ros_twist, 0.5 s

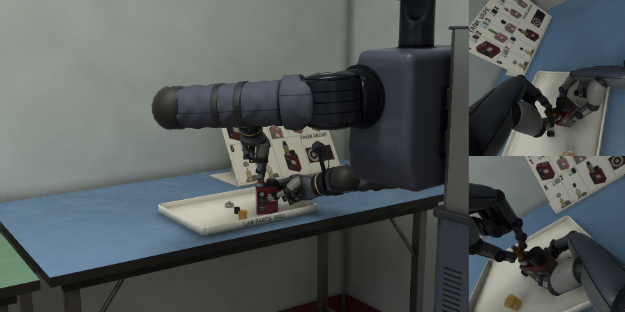R 510 -2 52, 54 73 -42, 80 -59 0, 23, tips 15 27 124, 24 65 126, 6 66 125, -10 43 56, -22 42 51. L 522 18 114, 0 0 -100, -63 78 0, 4, tips 14 -33 124, 16 -58 126, 7 -45 63, -10 -42 56, -22 -42 51. Base. Camera -810 1141 532, 77 -60 -21, -62 -79 -2

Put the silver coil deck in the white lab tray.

right_twist: {linear: {x: 0.000, y: 0.000, z: 0.000}, angular: {x: 0.00, y: 0.00, z: 0.00}}
right_gripper: {position: 0.008}
right_thumb: {thumb_x: 0.000, thumb_y: 0.000, thumb_z: 0.000}
right_index: {index_x: 0.000, index_y: 0.002, index_z: 0.002}
right_middle: {middle_x: 0.000, middle_y: 0.000, middle_z: 0.000}
right_ring: {ring_x: 0.000, ring_y: 0.000, ring_z: 0.000}
right_little: {little_x: 0.000, little_y: 0.000, little_z: 0.000}
left_twist: {linear: {x: 0.001, y: 0.002, z: 0.000}, angular: {x: -0.01, y: 0.00, z: 1.75}}
left_gripper: {position: 0.000}
left_thumb: {thumb_x: 0.000, thumb_y: 0.000, thumb_z: 0.000}
left_index: {index_x: 0.000, index_y: 0.000, index_z: 0.000}
left_middle: {middle_x: 0.000, middle_y: 0.000, middle_z: 0.000}
left_ring: {ring_x: 0.000, ring_y: 0.000, ring_z: 0.000}
left_little: {little_x: 0.000, little_y: 0.000, little_z: 0.000}
cmd_vel: {linear: {x: 0.000, y: 0.000}, angular: {z: 0.000}}
